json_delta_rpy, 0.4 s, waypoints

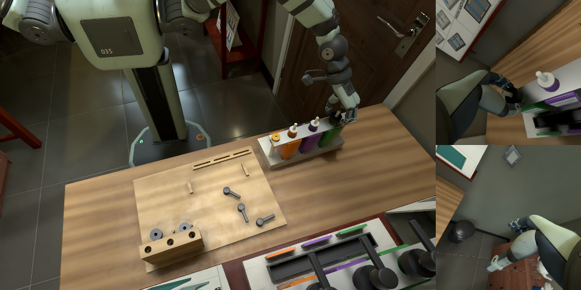R 475 -329 1239, 1 1 -100, 96 -29 1, 81, tips 13 -10 103, 18 89 104, 3 90 105, -11 90 102. L 366 646 943, -1 -1 -100, -81 -58 1, 35, tips 13 -16 105, 20 -64 105, 5 -63 105, -8 -34 55. Base. Camera 813 277 1536, -54 1 -84, 7 100 -3

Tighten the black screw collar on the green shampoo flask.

{"right": {"position": {"x": 1.5, "y": -0.6, "z": -0.8}, "rotation": {"roll": 0.0, "pitch": 0.1, "yaw": 0.0}}, "left": {"position": {"x": 1.6, "y": -1.2, "z": -0.4}, "rotation": {"roll": 0.4, "pitch": 0.0, "yaw": 33.2}, "grip": 0.19, "thumb": {"thumb_x": 1.3, "thumb_y": -7.4, "thumb_z": -0.9}, "index": {"index_x": -0.7, "index_y": 5.1, "index_z": -0.8}, "middle": {"middle_x": 0.1, "middle_y": 4.9, "middle_z": -0.6}, "ring": {"ring_x": 0.0, "ring_y": -0.1, "ring_z": -0.4}}, "base": {"forward": 0.0, "left": -0.1, "turn_left": 0.0}}
